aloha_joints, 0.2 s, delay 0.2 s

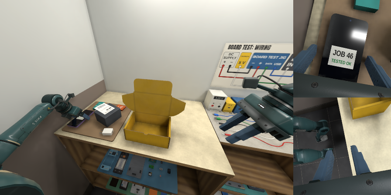R joints 62 54 -31 120 -71 102 -24, 365 -179 226, -1 50 -86, 100 0 -1, 35. L joints 20 60 -2 81 -119 78 -7, 502 548 27, 44 0 -90, 0 -100 0, 97. Torso joints 338. Base. Camera 117 19 470, 84 18 -51, 21 -98 0
[0.344, 1.047, -0.031, 1.419, -2.071, 1.360, -0.121, 0.88, 1.083, 0.938, -0.546, 2.090, -1.245, 1.779, -0.423, 0.32, 0.338, 0.000, 0.000, 0.000]

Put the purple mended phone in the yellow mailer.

[0.343, 1.048, -0.031, 1.420, -2.070, 1.360, -0.121, 0.50, 1.083, 0.938, -0.546, 2.090, -1.244, 1.779, -0.423, 0.32, 0.338, 0.000, 0.000, 0.000]
